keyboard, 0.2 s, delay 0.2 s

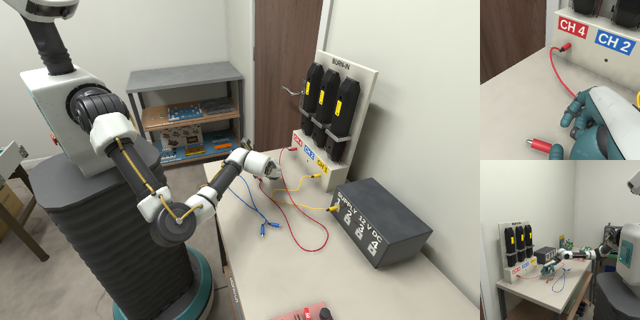R 71 622 744, -27 87 41, 84 1 54, 13, tips 17 27 107, 18 67 108, 6 44 74, -10 40 66, -21 39 60. Base. Camera 660, -2 59 81, 100 3 0

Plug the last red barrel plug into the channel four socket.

> x1
